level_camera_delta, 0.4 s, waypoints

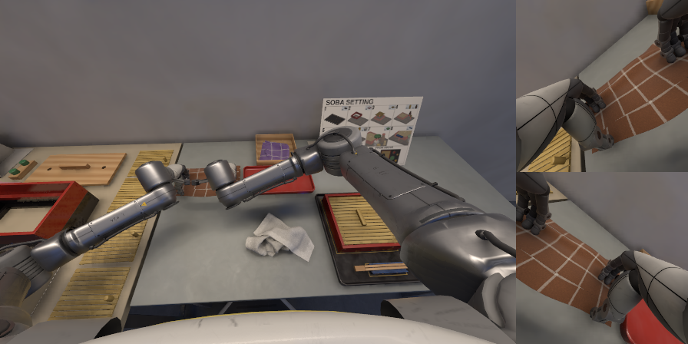R -127 617 447, 3 100 1, -2 -1 100, 57, tips 13 14 134, 25 87 136, 6 87 135, -11 88 131. L -311 617 440, -5 100 1, 9 1 -100, 56, tips 13 -15 134, 25 -87 135, 7 -87 136, -11 -88 131. Base. Head -3 50. Camera 1453, 0 77 64, 100 0 0

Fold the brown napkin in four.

R501503494500500500483t501507500i500491500m500490500r500490500 L500503494499500500484t502492500i500508500m500510500r500510500 B500500500 E500500
